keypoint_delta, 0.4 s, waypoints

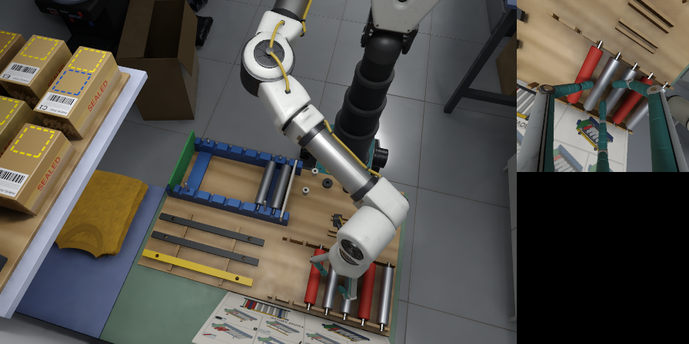R 177 925 227, 0 100 0, 96 0 -28, 44, tips 0 -28 199, 25 14 200, -24 14 200. Base. Camera 1765, -1 87 49, 100 2 0

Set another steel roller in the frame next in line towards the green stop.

R501535497495500500504500498t500500500i501501500m500500500 B500500500
